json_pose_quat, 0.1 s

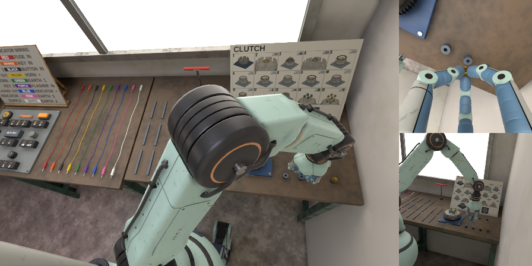R 275 -390 75, 0 0 -100, -1 -100 0, 5, tips 0 -10 145, 9 6 145, -9 5 146. Base. Camera 21 -212 810, 45 23 -87, 15 -97 -18
{"arm": {"position": [0.275, -0.390, 0.075], "rotation": [0.002, 1.000, -0.004, 0.001], "gripper": 0.005, "thumb": [0.000, -0.010, 0.145], "index": [0.009, 0.006, 0.145], "middle": [-0.009, 0.005, 0.146]}, "base": [0.000, 0.000, 0.000]}

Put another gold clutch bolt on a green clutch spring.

{"arm": {"position": [0.276, -0.347, 0.097], "rotation": [0.000, 1.000, -0.004, 0.000], "gripper": 0.000, "thumb": [0.000, -0.006, 0.143], "index": [0.003, 0.002, 0.142], "middle": [-0.001, 0.001, 0.141]}}
